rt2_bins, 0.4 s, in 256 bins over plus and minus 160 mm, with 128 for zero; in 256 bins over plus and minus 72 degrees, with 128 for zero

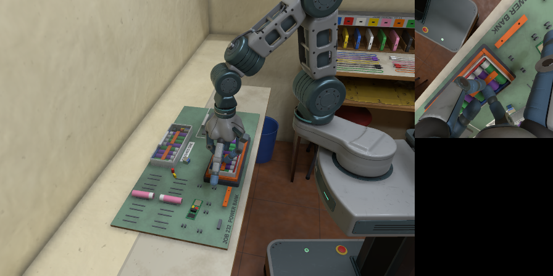R 443 -61 65, 1 0 -100, 97 -25 1, 0, tips 0 -8 158, 126 0 136, 0 8 158, -20 0 125. Base. Camera 458 687 686, 4 -81 -59, -100 -2 -3

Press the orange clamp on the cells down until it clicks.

0 128 128 128 128 128 128 255 128 125 128 128 128 128 128 130 128 128 128 128 128 128 128
